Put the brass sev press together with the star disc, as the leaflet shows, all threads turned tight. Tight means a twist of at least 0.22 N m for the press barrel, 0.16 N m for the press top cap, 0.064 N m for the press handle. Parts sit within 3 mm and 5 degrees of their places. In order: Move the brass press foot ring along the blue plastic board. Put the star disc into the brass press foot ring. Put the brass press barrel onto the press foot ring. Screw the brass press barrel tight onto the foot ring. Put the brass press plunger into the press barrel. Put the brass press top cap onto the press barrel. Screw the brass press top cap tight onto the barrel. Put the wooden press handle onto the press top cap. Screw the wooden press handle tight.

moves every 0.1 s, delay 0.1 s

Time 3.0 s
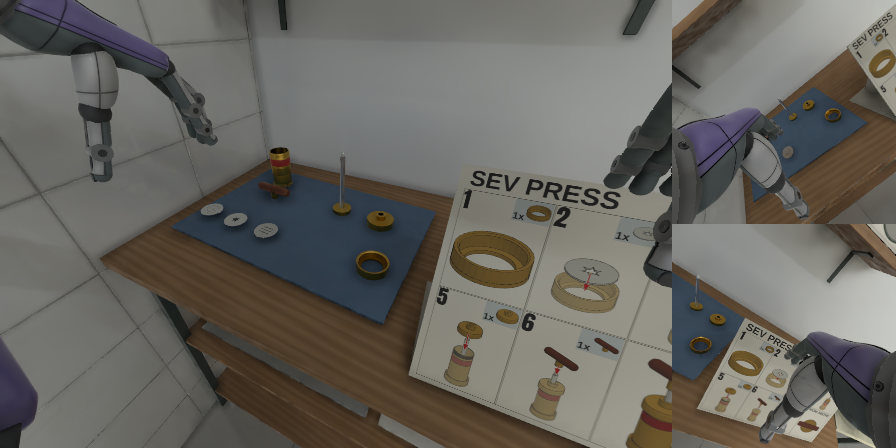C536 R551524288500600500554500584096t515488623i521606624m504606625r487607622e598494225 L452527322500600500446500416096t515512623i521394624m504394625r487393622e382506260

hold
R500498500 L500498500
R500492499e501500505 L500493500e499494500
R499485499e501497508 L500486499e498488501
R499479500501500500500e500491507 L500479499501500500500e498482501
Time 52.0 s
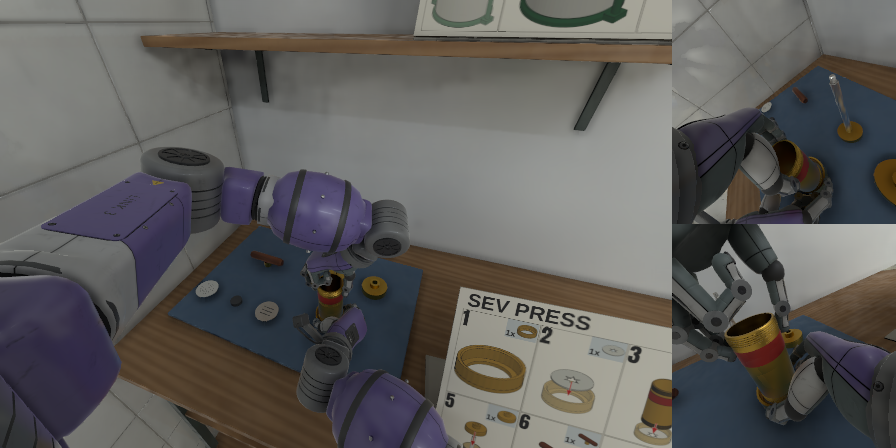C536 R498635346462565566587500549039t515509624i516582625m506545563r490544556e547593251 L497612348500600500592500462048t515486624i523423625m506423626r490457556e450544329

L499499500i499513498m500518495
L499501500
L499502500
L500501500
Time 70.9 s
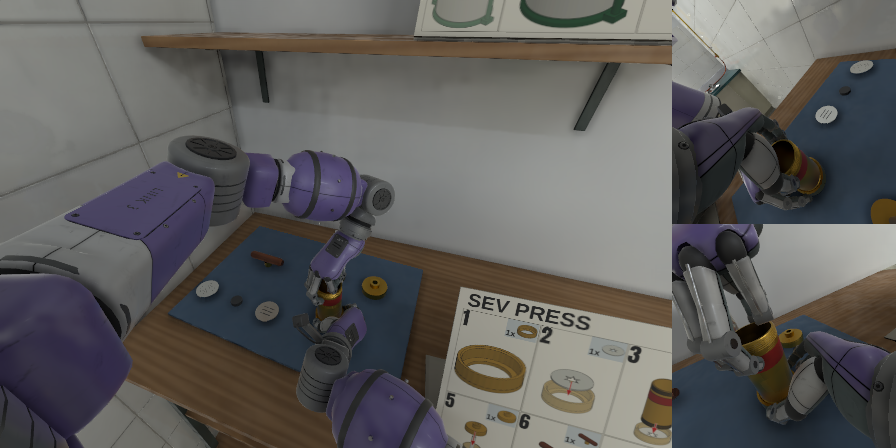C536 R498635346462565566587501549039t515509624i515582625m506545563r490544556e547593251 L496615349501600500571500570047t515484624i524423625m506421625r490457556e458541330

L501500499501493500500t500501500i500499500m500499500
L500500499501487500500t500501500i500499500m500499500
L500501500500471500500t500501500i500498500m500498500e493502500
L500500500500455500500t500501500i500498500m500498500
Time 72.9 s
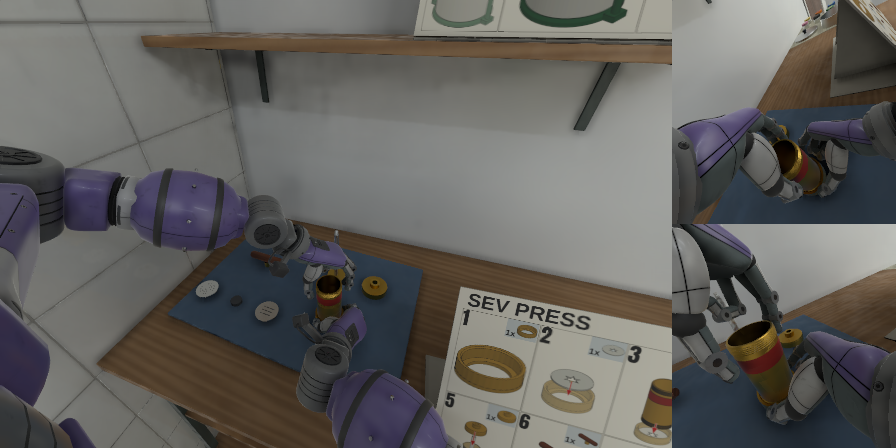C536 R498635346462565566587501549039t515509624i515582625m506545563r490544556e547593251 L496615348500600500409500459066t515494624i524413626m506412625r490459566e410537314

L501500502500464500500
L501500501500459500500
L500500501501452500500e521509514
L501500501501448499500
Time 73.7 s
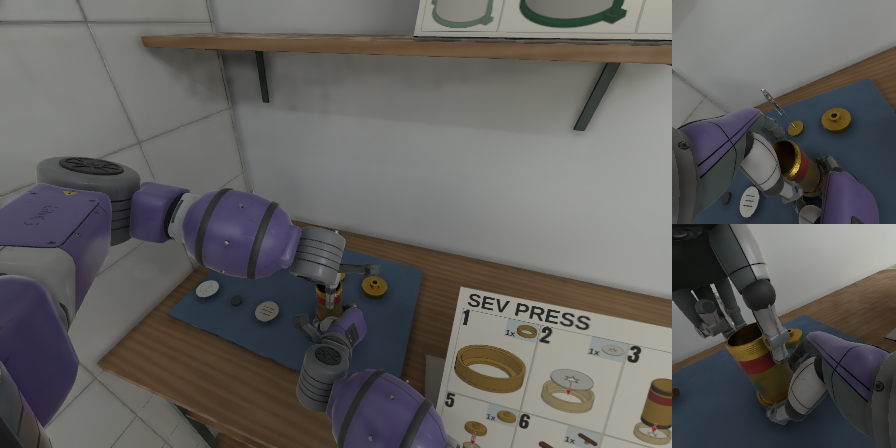C536 R498635346462565566587501549039t515509624i515582625m506545563r490544556e547593251 L496615349501600501516501401066t515494624i524413626m506412625r490459566e427544323

L500500500499444501500
L500500500499447501500e538511507
Rt501526496 L500501498499456501500e530502505
L500500499499468500500e521494505
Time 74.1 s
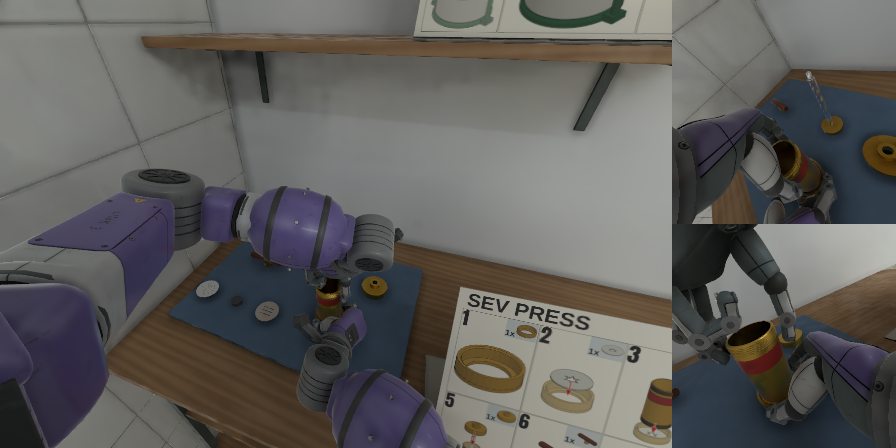C536 R498635346462565566587501549039t515509625i515582625m506545563r490544556e547593251 L496615348500600500586500449066t515494624i524413626m506412625r490459566e447550328

L501499500500485500500
L500501500
hold
hold
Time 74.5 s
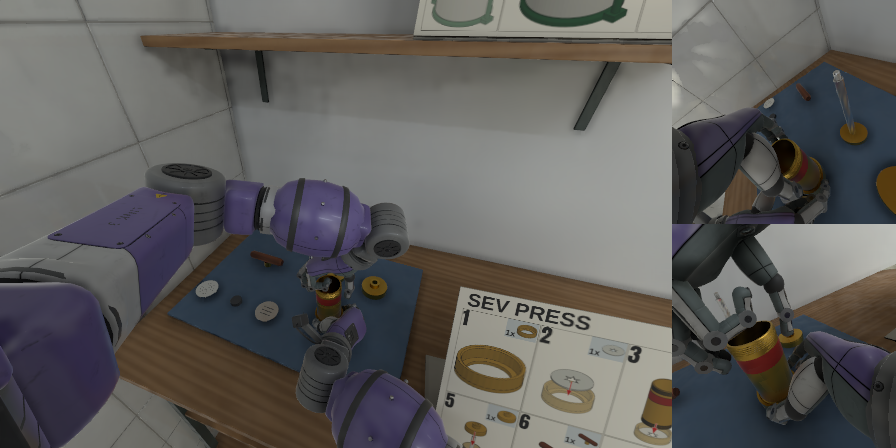C536 R498635346462565566587501549039t515509624i515582625m506545563r490544556e547593251 L496615348500600501595500468066t515494624i524413626m506412625r490459566e450548329

L499500501500502500500t500495500i500505500m500505500
L499500501500504500500t500490500i500510500m500511500
L500500501500507500500t500489500i500511500m500512500
L500501501500512500500t500489500i500511500m500511500
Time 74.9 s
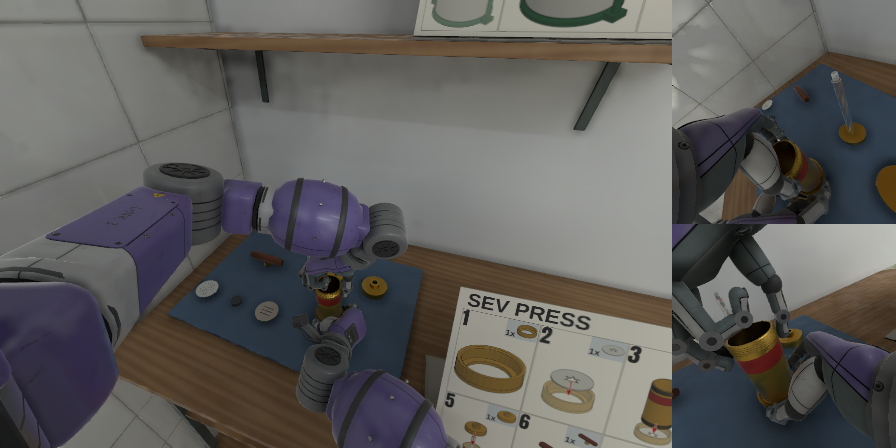C536 R498635346462565566587501549039t515509624i515582625m506545563r490544556e547593251 L496615349500600500593500464053t515488625i524420626m506420626r490459566e449548329

L499501501500528500500t500501500i500500499m500501500
L500500500500545500500t500489498i499504499m500505498r500500499e473488497
L500500500500554500500t501475495i499509498m500510496r500500497
L500500500500556500500t502467492i499514498m500515495
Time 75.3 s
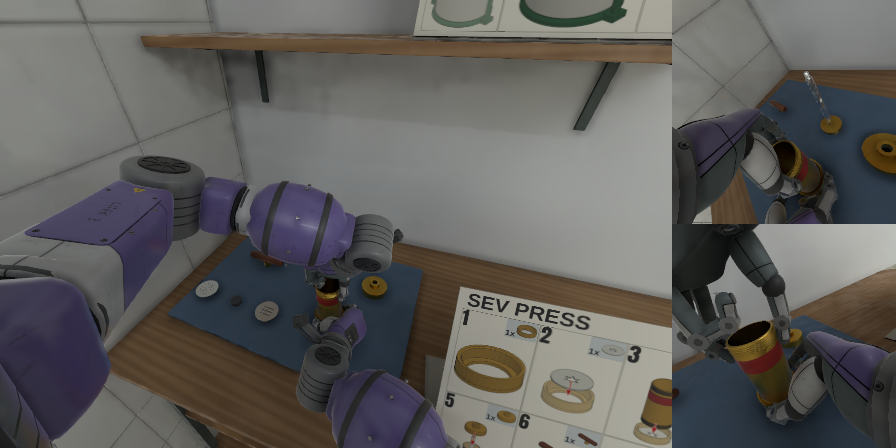C536 R498635346462565566587501549039t515509624i515582625m506545563r490544556e547593251 L496615349500600500558500419049t516486624i523423625m506422625r490459565e439544328

L499500500500554500500t501469493r500500497e455487487
L499500500500555500500t501467492i499516497m499517495r500500497
L499500501500555500500
L499500501500555500500r500500497
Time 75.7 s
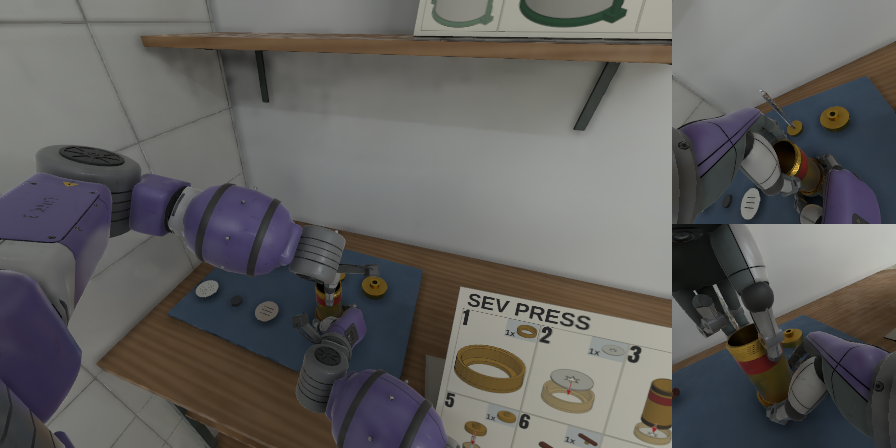C536 R498635346462565566587501549039t515509624i515582625m506545563r490544556e547593251 L496615349499600500482500402047t516486624i524424625m506423625r490459561e420540321

L499500501500551499500e467490480
L499500500500549499500r500499497
L498500501500542499500e488488492
L498500501500534500500
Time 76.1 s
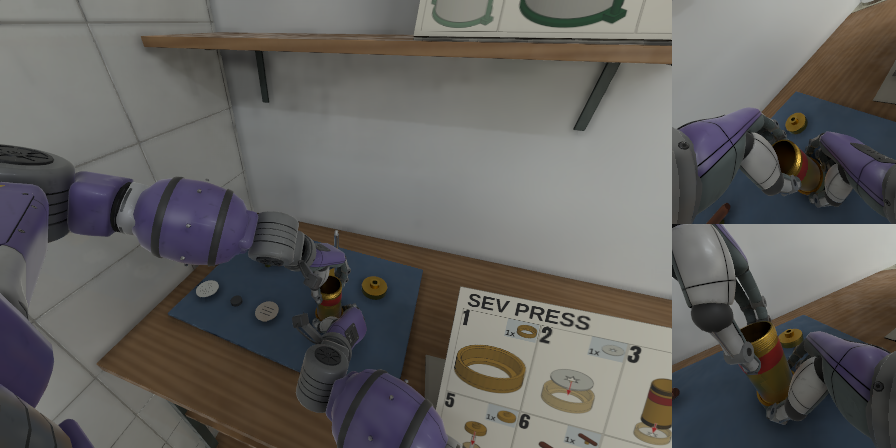C536 R498635346462565566587501549039t515509624i515582625m506545563r490544556e547593251 L496615348500600500423500436047t516485624i524423625m505423625r490458558e411536315

L499500501500529500500m501517496r500499498
L499500502500527500500
L499500502500527500500e505500503
L499500502499528500500e505508503
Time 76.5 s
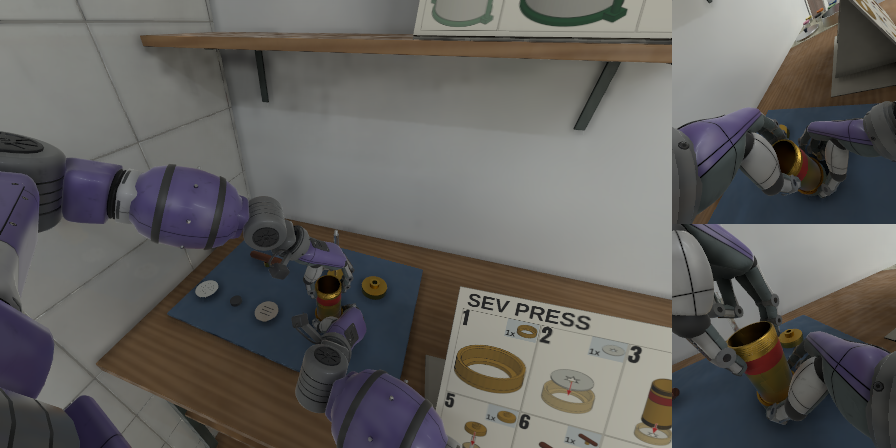C536 R498635346462565566587501549039t515509624i515582625m506545563r490544556e547593251 L496615349500600501404500472047t516485624i525423625m507422626r490457556e412534316

L499501502499528500500
L499501501499530500500e509515506
L499500502500538501500
L499501501499548501500
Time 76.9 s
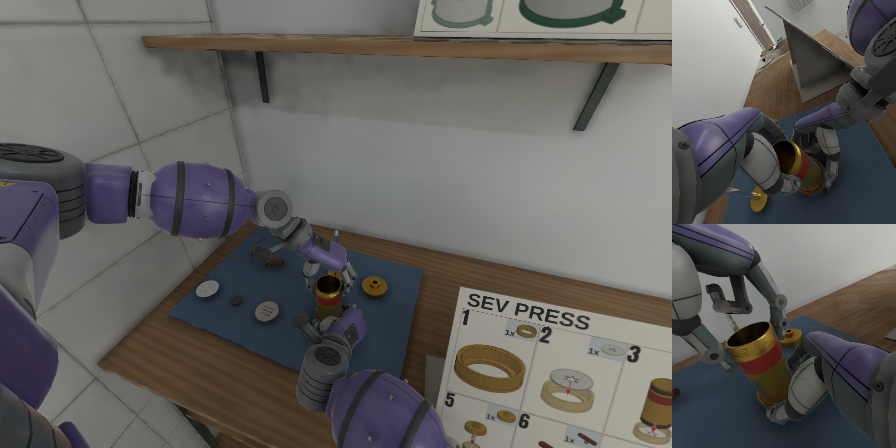C536 R497635346462565566587501549039t515509625i515582625m506545563r490544556e547593251 L496615349500600501402499519047t516485624i525423625m507422626r490457556e416539318

L500501502499553500500
L500501502499556500500
L500500502500555501500e549505519
L500501501500556501500
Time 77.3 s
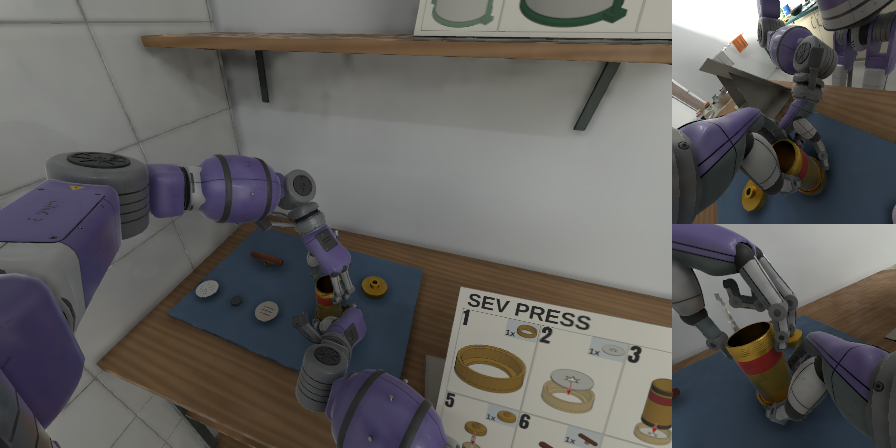C536 R498635346462565566587501549039t515509625i515582625m506545563r490544556e547593251 L496615348501600501443500583047t516485624i525423625m507422626r490457556e433543326

Rt500525496 L500500501500555501500t500469492i497516497m499517495r500499500
L500500501500554501500e547497509
L500500501501555501500
L501500501501555502500e535493504
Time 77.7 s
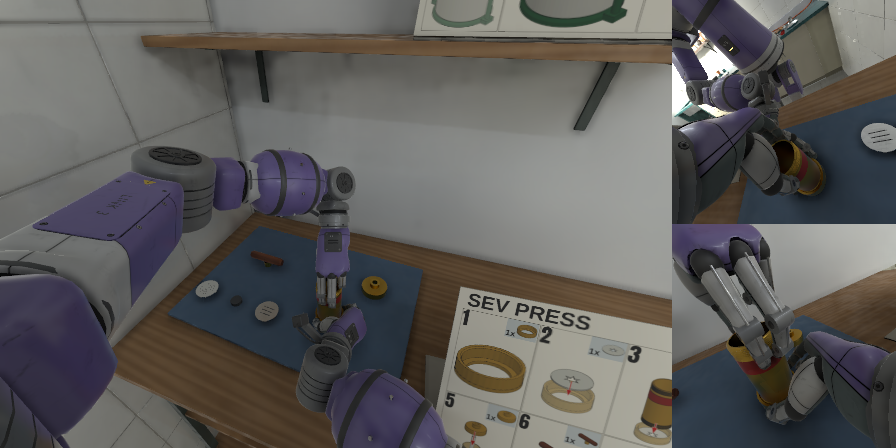C536 R498635346462565566587500549039t515509624i515582625m506545563r490544556e547593251 L496615349501600500510500599047t515485624i524423625m506422626r490457556e447543329

L501500501500549502500
Rt499524497i502476496 L501500500500540501500t503468492
L500500501501526500500
hold
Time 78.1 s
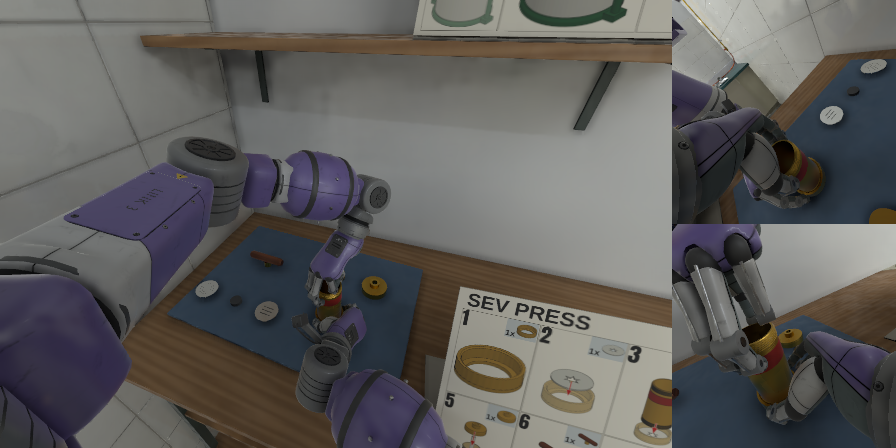C536 R498635346462565566587500549039t515509624i515582625m506545563r490544556e547593251 L496615349500600500570500571047t515485624i524423625m506422626r490457556e458541330

L500500500500502500500
hold
Lt502473494i498514498m501515496
L500500500500498500500t501488499i499506500m500506499
L501500500500496500500t500501500i500499500m499500500
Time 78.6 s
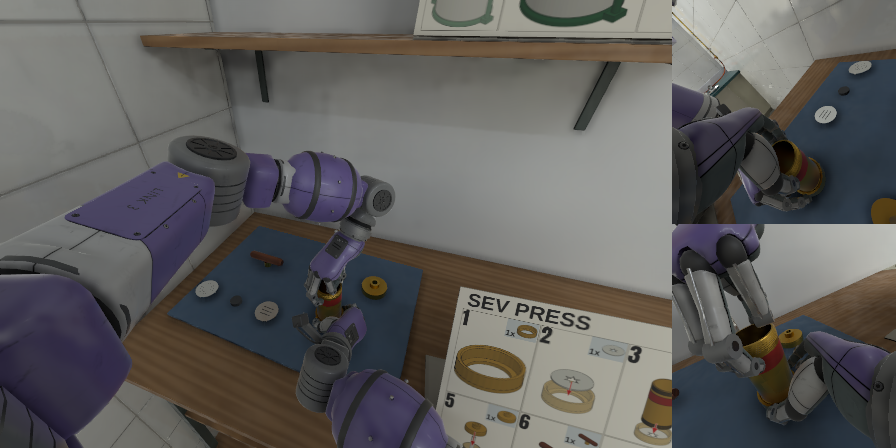C536 R498635346462565566587501549039t514509624i514582625m506545563r490544556e547593251 L496615348500600500572500569047t515485624i524423625m506422626r490457556e458541330

L501500500500493500500t500501500m500499500
L501501500500490500500t500501500i500498500m500499500e499499499
L500501500500475500500t500502500i500498500m500498500
L500500501501457500500t500505500i500496500m500496500
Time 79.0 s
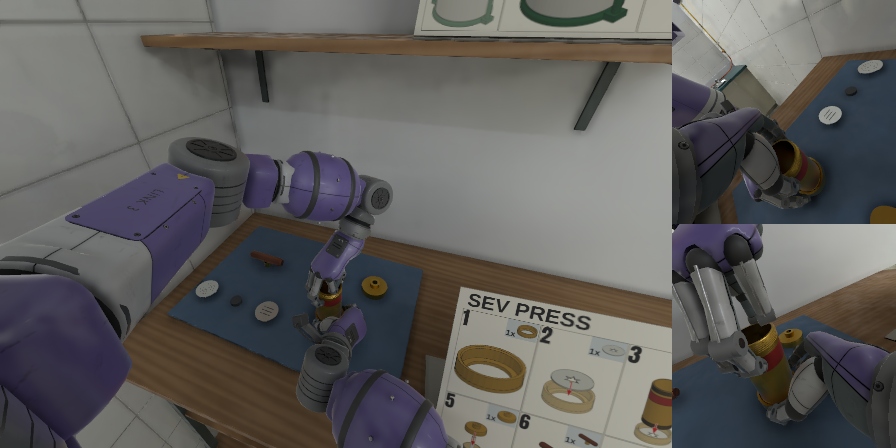C536 R498635346462565566587501549039t514509624i514582625m506545563r490544556e547593251 L496615349500600500563500578052t514487624i524420625m506420626r490457556e457541330

L500500500500447499500t501508500i499491500m500491500r500502505e474504498
L499500500500445499500t501506500i500493500m501493500r500501505
L499500500500446499500t500503500i500497500m501497500r500501505
L499500500500445499500r500501505e455498492
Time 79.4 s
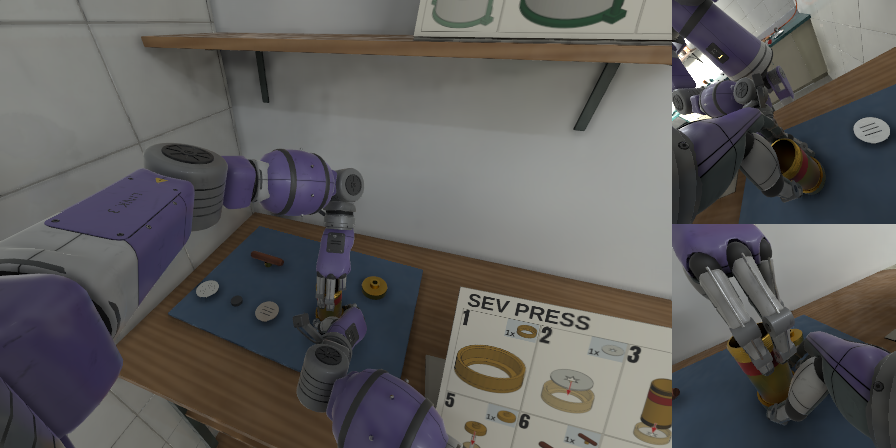C536 R498635346462565566587501549039t514509624i514582625m506545563r490544556e547593251 L496616349500600501492499600067t515494625i524412626m506412626r490458560e444543329

L500499500500445499500t500499500r500501505
L500499500499445499500t500499500r500501504
L499500500499444499500e452493481
L500500500500446499500
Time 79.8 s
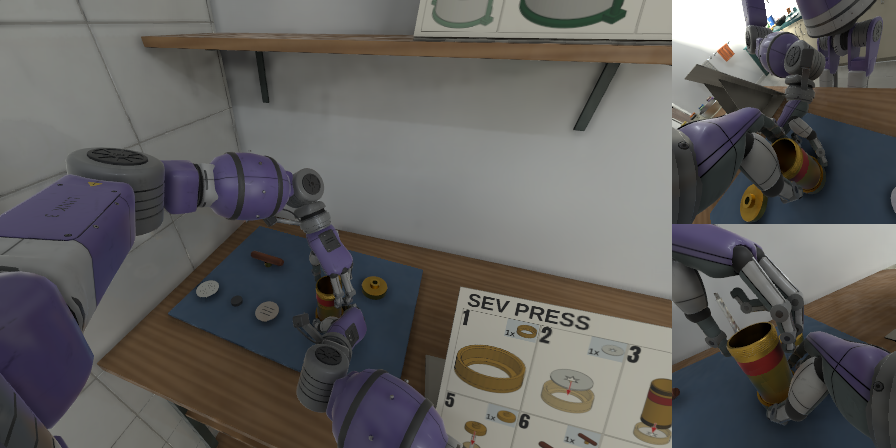C536 R498635346462565566587501549039t514509624i514582625m506545563r490544556e547593251 L496616349499600500429499571067t515494624i524413626m506412626r490459565e429542325

L500500500501450499500
L500500499501458499500e475489486
L500499499500462499500
L501499499500467499500
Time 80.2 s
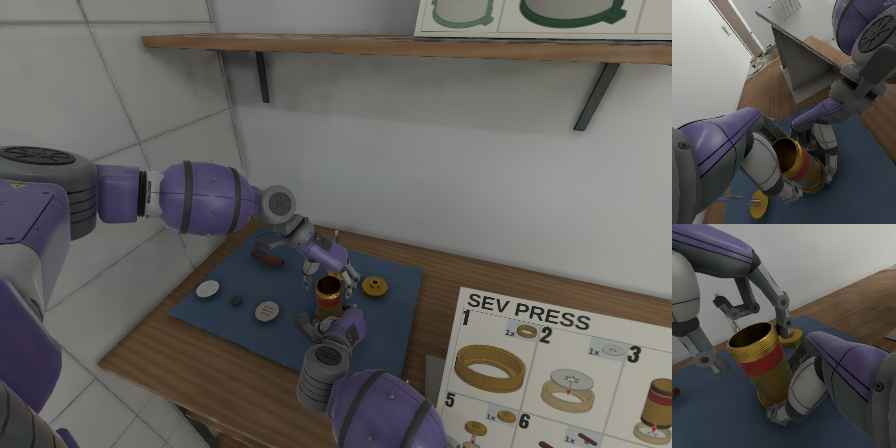C536 R498635346462565566587501549039t514509624i515582625m506545563r490544556e547593251 L496616349499600501400499500066t515494624i524413626m506412626r490459566e413537317

L500499499500470499500
L500500499500470499500e495496496
L501500499499470500500
L501500500499468500500
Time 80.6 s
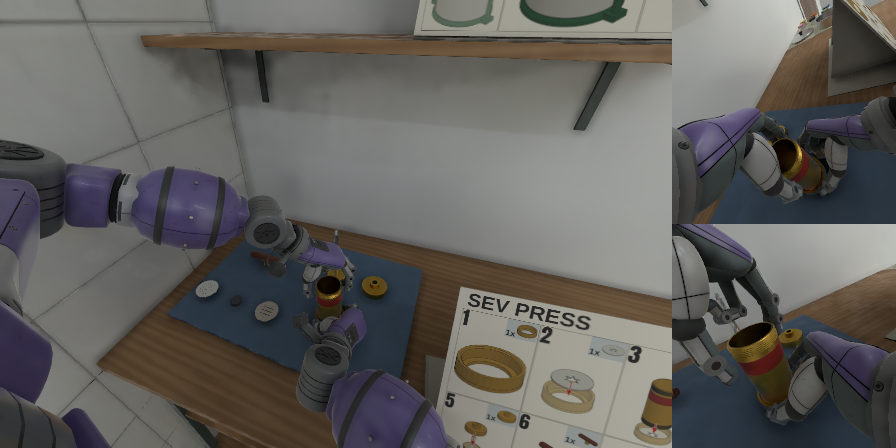C536 R498635346462565566587501549039t514509624i515582625m506545563r490544556e547593251 L496615348500600500410500457066t515494624i524413626m506412626r490459566e411535315

L500501501500465500500
L500500501501462500500
L500499501501456500500
L501499501500449499500e529507518
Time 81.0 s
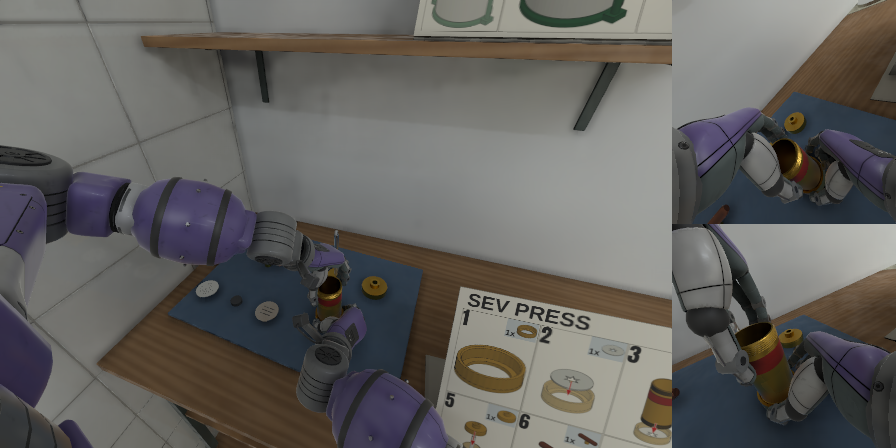C536 R498635346462565566587501549039t514509624i515582625m506545563r490544556e547593251 L496615348499600500443499418066t515494624i524413626m506412626r490459566e414539317

L501500501500445499500
L501500501500444500500
L500501501500444501500e549510520
L500501500500444501500
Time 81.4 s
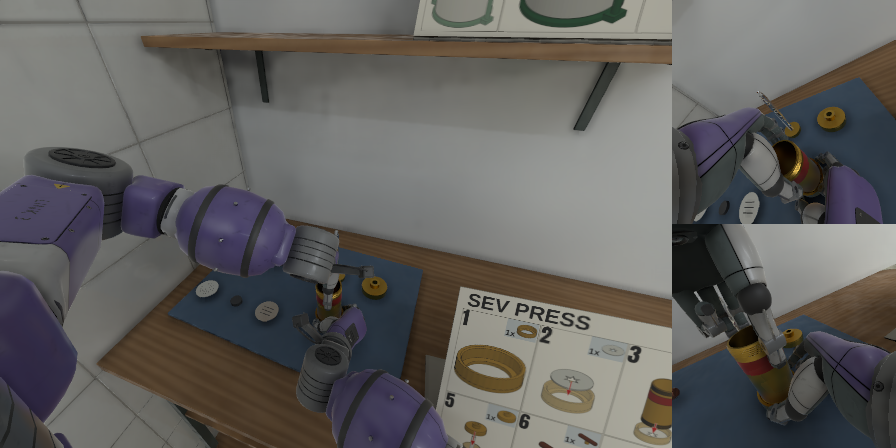C536 R498635346462565566587501549039t514509624i515582625m506545563r490544556e547593251 L496615349501600500518500402066t515494624i524413626m506412626r490459566e431543325

L500500500500445501500
L500501499499445501500e540513507
L500501499499452501500
L500500500499462500500
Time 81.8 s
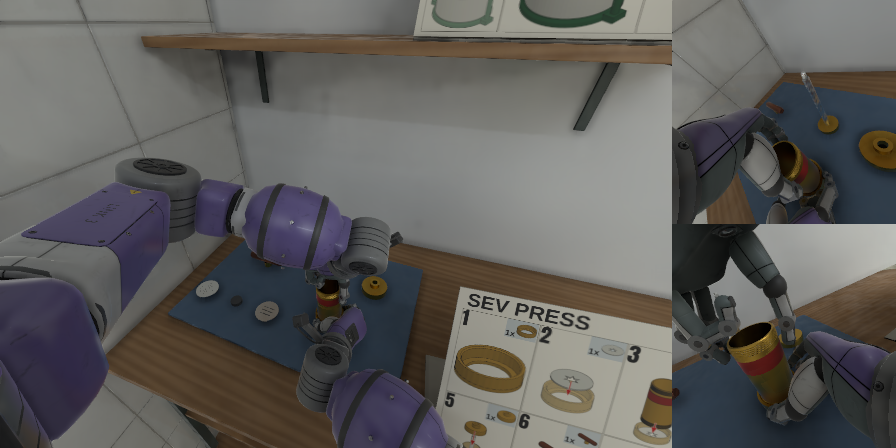C536 R498635346462565566587501549039t514509624i514582625m506545563r490544556e547593251 L496615349501600501577500436066t515494624i524413626m506412626r490459566e444547328

L500501499499479500500
L500500500500492500500
hold
hold
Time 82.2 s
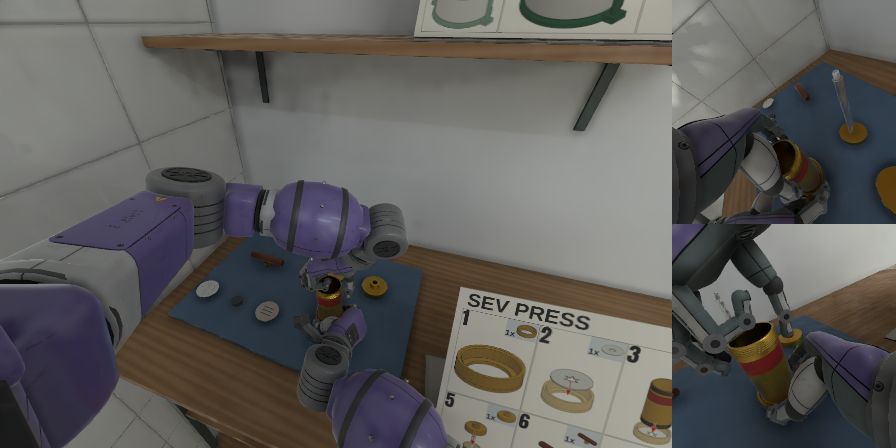C536 R498635346462565566587501549039t514509624i514582625m506545563r490544556e547593251 L496615349500600501595500468066t515494624i524413626m506412626r490459566e449550329

L500500500500502500500t500498500i500502500m500503499
L500500499500504500500t500492500i500508500m500509499
L500500499500507500500t500489500i500512500m500512500
L500500500500513500500t500489500i500512500m500512500
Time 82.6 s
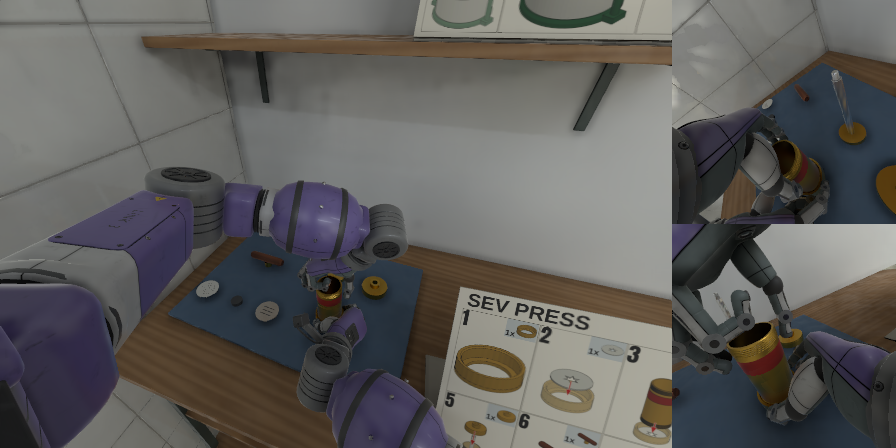C536 R498635346462565566587501549039t514509624i514582625m506545563r490544556e547593251 L496615349500600501593500464056t515489625i524418626m506418625r490459566e449549328

L500500501500529500500t500499500i500505500m499500500e485490500
L500500501500545500500t500491499i499504499m500504498r500500499
L500500500500553500500t502477496i499509498m500510497r500500497
L500500500500555500500t502467492i498514497m500515496e459486491
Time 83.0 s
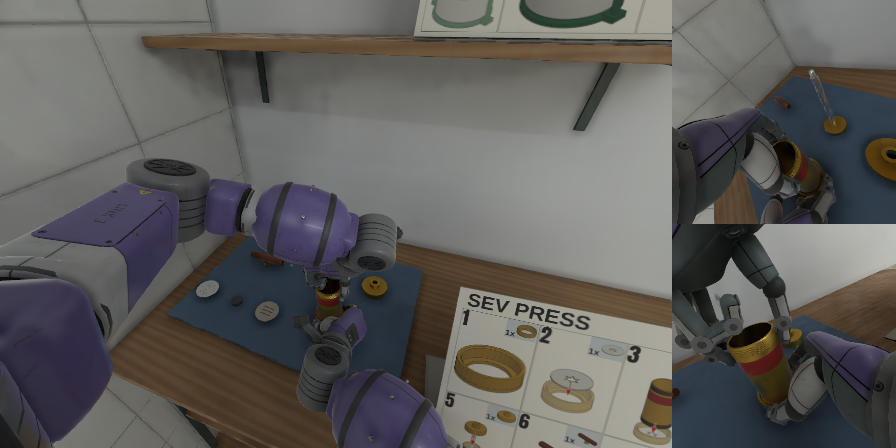C536 R498635346462565566587501549039t514509624i514582625m506545563r490544556e547593251 L496615349500600500566500425049t515487625i524423625m506422625r490459565e439545327

L500500500500555500500r500500497
L499500500500556500500t501467492i498517497m500517496r500500497
L499500500500556500500t501468492i499517497
L499500500500555500500r500500497e459488478
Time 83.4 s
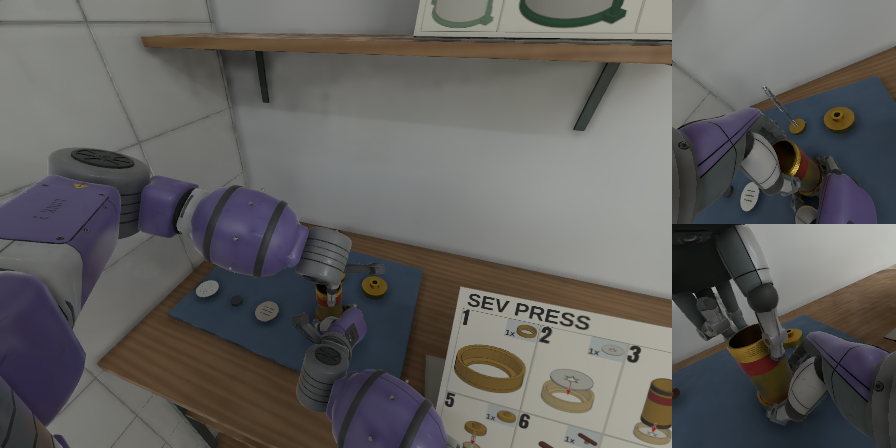C536 R498635346462565566587501549039t514509624i514582625m506545563r490544556e547593251 L496616348500600500491500400047t516485624i524423625m506422625r490459561e420541321

L499500500500551500500
L499500500500547500500r500499497e480488487
L499500501500541499500
L499500501499534499500
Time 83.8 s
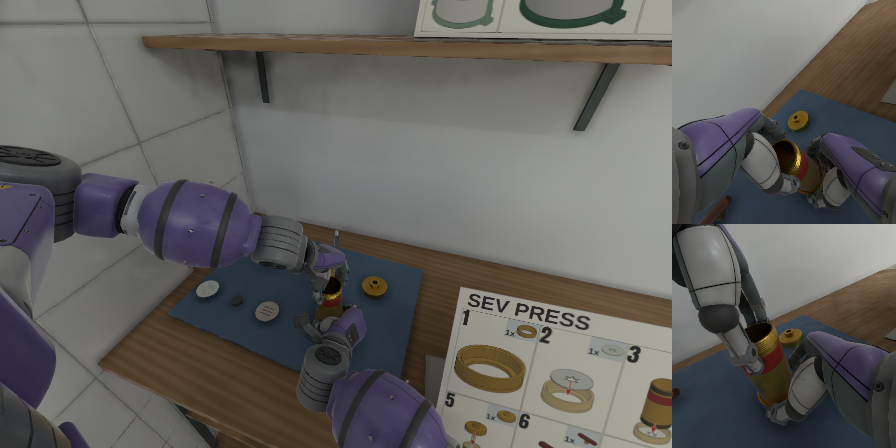C536 R498635346462565566587501549039t514509624i514582625m506545563r490544556e547593251 L496616348499600501427500432047t515485624i524423625m507422625r490459558e411536315

L499500501499529500500r500499498
L499500502499527500500
L499500502500527500500
L499500502500528500500e505507504
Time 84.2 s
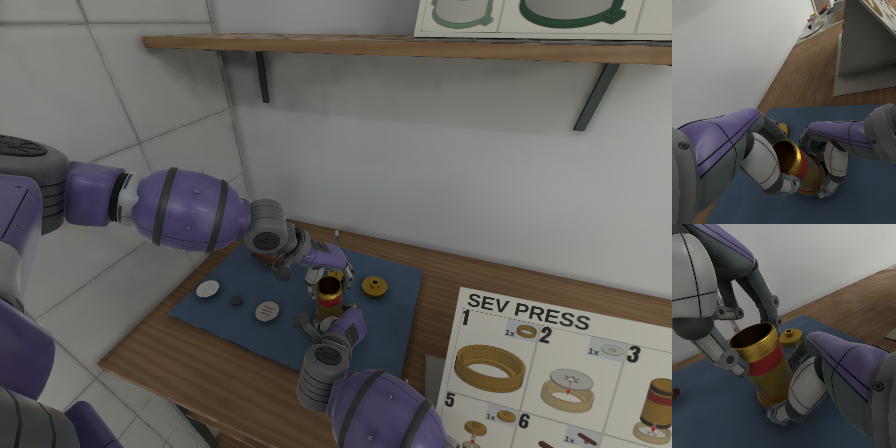C536 R498635346462565566587501549039t514509624i514582625m506545563r490544556e547593251 L496616348500600501405500469047t516485624i524423625m507422625r490458556e412534316

L499500502499529500500
L500500502499529500500e509516505
L500500502499537501500
L500501501499546501500
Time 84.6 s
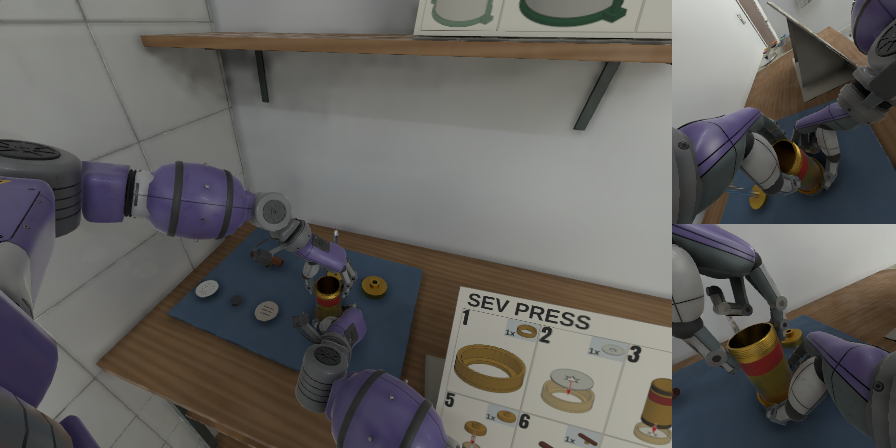C536 R498635346462565566587501549039t514509624i514582625m506545563r490544556e547593251 L496616348500600501401500511047t516485624i525423625m507422625r490458556e416539318

L500501501499549500500
L500500501499543500500
L501500501499534500500
L501500501499527501500e526501511
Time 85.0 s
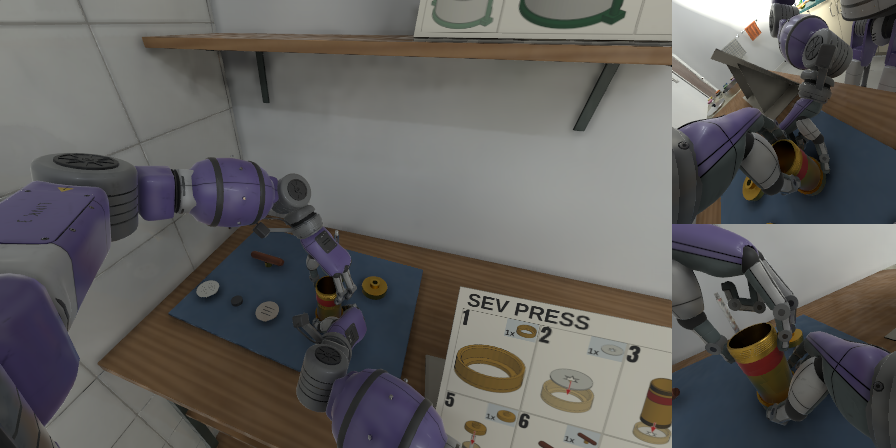C536 R498635346462565566587501549039t514509624i515582625m506545563r490544556e547593251 L496616348501600501428500569047t516485624i525423625m507422625r490458556e429544325

L500500501500524501500
L500500501500524501500
L501500502500524501500t500469492m499517495r499499500
L501500501500524501500
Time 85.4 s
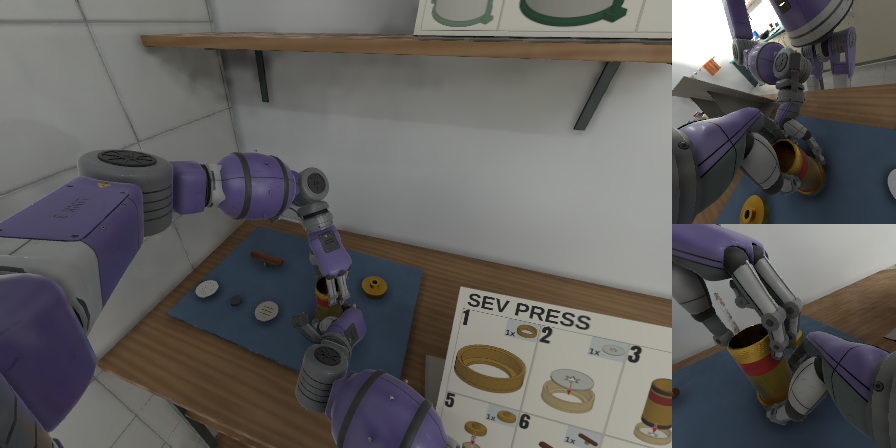C536 R497635346462565566587501549039t514509624i515582625m506545563r490544556e547593251 L495615348501600501453500588047t516485624i524423625m507422625r490458556e435543327

L501500501500524501500
L501500501499524501500e523499504
L501500501500524501500
L501500500500524500500e521495503
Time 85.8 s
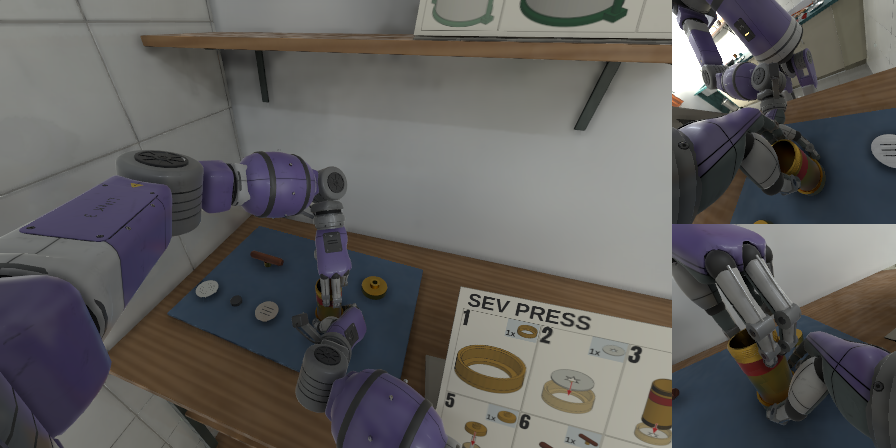C536 R498635346462565566587501549039t515509624i514582625m506545563r490544556e547593251 L496615348500600500486500599047t516485624i524423625m506422625r489457556e444544329

L501500500500524500500
L501500500500524501500
L500500500500520501500t497468492
Rt499524497i504478497 L500500500500513500500
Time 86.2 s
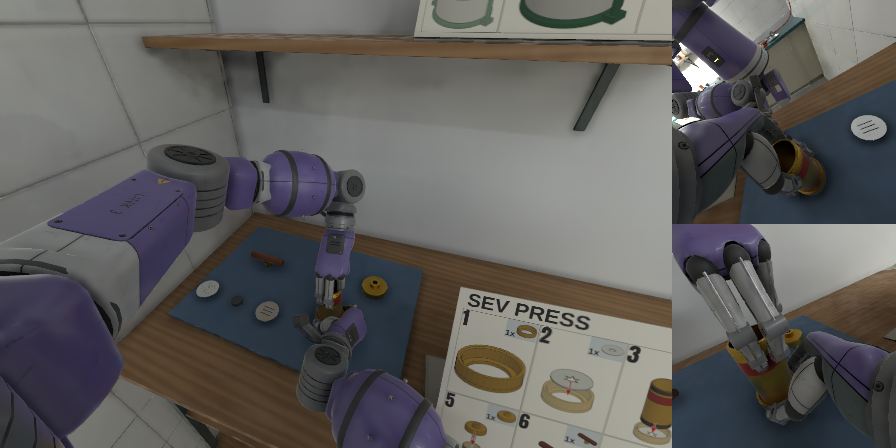C536 R498635346463565566587500549039t515509624i514581625m506545563r490544556e547593251 L496616349500600500524500597047t519485625i524423625m506423625r489457556e453543330

Rt499523497i504479497 L500500500500510500500t494468492
Rt498522497i503480497 L500500500500509500500
R500500500500500500500 L500500500500499500500t492468492m501515496
hold
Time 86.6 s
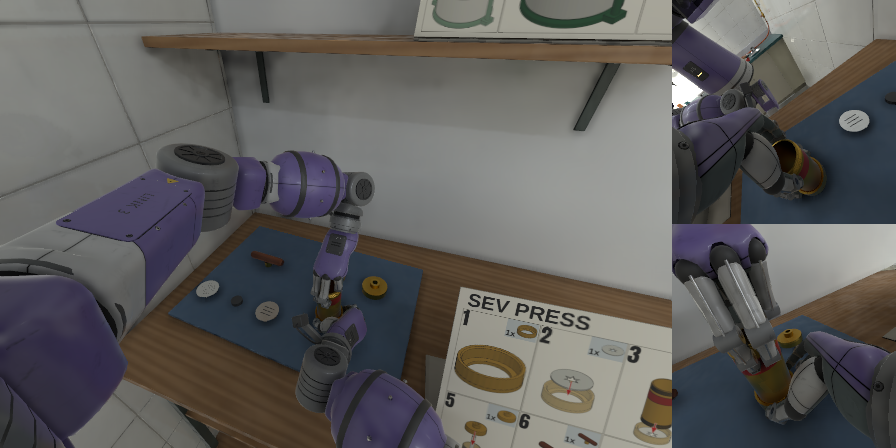C536 R498636346463565567588500548038t515509624i515581625m506545563r490544556e547593251 L496616349500600500536499593047t519486625i524423625m505424625r489457556e454543330

hold
hold
hold
Rt502516498i502483498 L501501498499502500500t497468492i498514497
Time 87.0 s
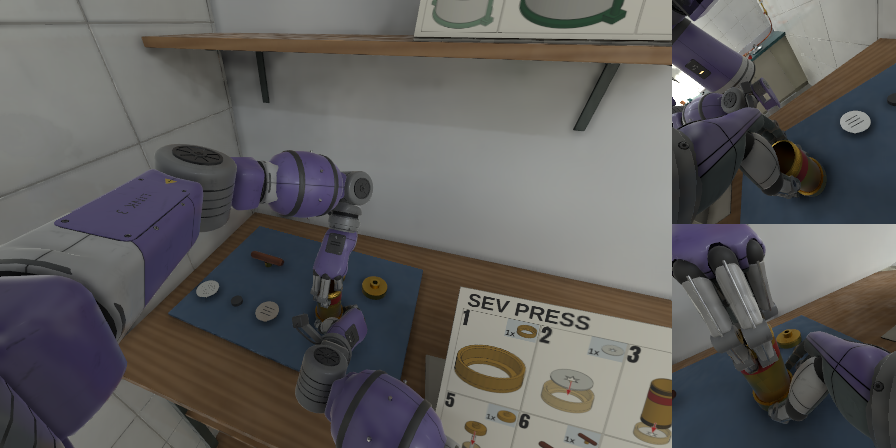C536 R498635346463565567588500548035t513512624i515580625m506545563r490544556e547593251 L496616349500600501532499595047t515486625i524424625m507423625r489457556e454543330

Rt502513499i502486499 L502501498499504500500
Rt501511499i502488499 L502501498499508500500t498469492m500515495
Rt499510499i501490499 L502502497499511500500
Rt499509499 L502502497499513500500
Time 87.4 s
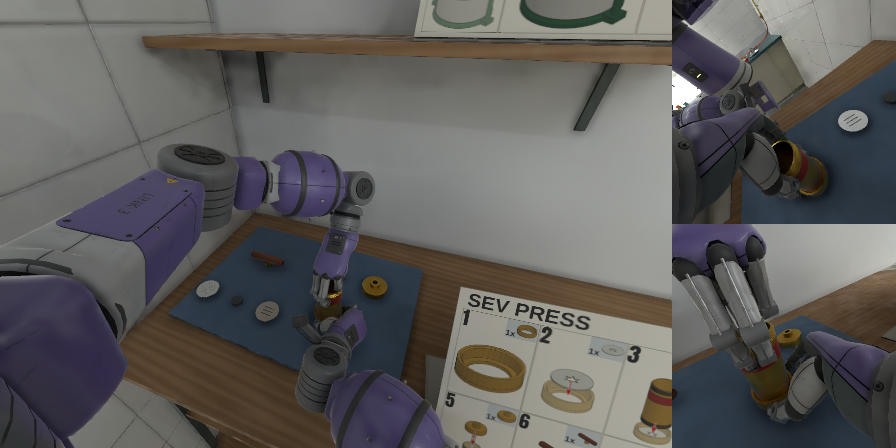C536 R498636346463565567588500548036t515512624i515580625m506545563r490544556e547593251 L496615349500600501539499592047t514486624i524424625m507423625r489457556e455543330

Ri501492500 L502502498499515500500
Rt501507500i501493500 L501502498499516501500t498467492
Rt502503500i501495500 L501502497499516501500
Rt502500500i501497500m500500501r500499501 L500502497499516500500e507497501
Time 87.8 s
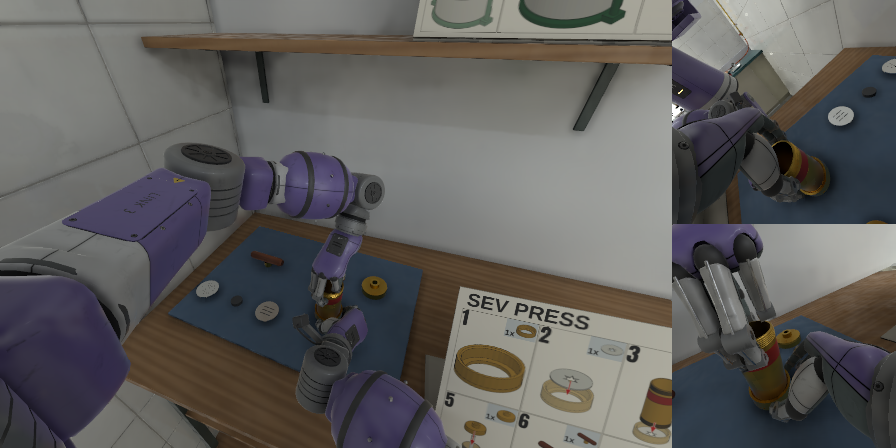C536 R498636346463565567588500548032t513515624i515579625m506545563r490544556e547593251 L496615349500600501557499582048t515487624i524425625m507424625r489457556e457543330

Rt501499500i501499500m500500502r500499502 L500502497498515500500
Rt500498500i501500500m500499504r500498503 L500503498498512500500
Rm500499504r500499504 L500503498499508501500
Rt501503500i501494500 L500502497499506501500
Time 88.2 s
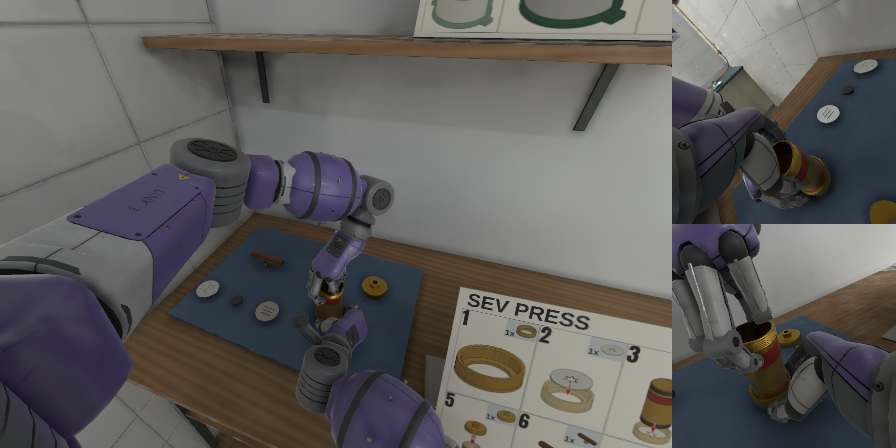C536 R498636346463565567588500548035t514513624i515581625m506545565r490542558e547593251 L496615349501600500570499571047t515487624i524425625m507424625r489457556e458541330

Rt501507500i501490500m501500500r500501500 L500502497499506500500
Rt501509499i501488499m500501498r500501497 L500503498499506500500
Rm500500497 L500503498498506501500
Rt501506500i502491500m500500497r500501498 L500503498498510501500
